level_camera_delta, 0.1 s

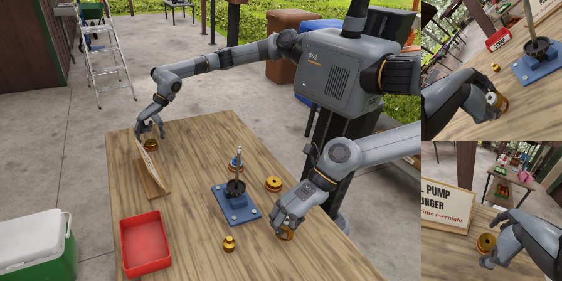R -228 579 834, 11 96 -27, -98 5 -20, 47, tips 16 4 123, 28 91 125, 6 44 74, -13 40 66. L 199 560 427, 1 100 1, 88 -1 47, 38, tips 16 -20 123, 26 -75 125, 6 -74 124, -14 -42 56. Base. Camera 625, 0 58 82, 100 -1 0

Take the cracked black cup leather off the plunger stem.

R513453491500500500499t500500500i500499500m500500500r500500499 L500499500500500500485t503476494i500511498m500512496r500500500 B500500500
